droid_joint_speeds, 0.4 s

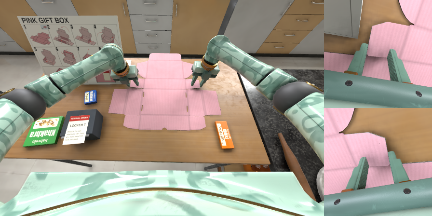R joints 67 26 -64 66 98 -101 -114, 577 -183 827, 0 14 -99, -1 -99 -14, 37. L joints 64 29 -67 81 83 -89 -107, 576 151 828, 22 -14 -97, -1 -99 14, 37. Torso joints 317. Base. Head 0 60. Camera 141 0 1336, 50 0 -87, 0 -100 0

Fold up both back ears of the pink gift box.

[-0.02, 0.13, 0.21, 0.12, 0.30, 0.05, -0.12, 0.67, -0.02, 0.13, 0.20, 0.12, 0.27, 0.16, -0.17, 0.67, 0.000, 0.000, 0.000, 0.000, 0.00, 0.00]
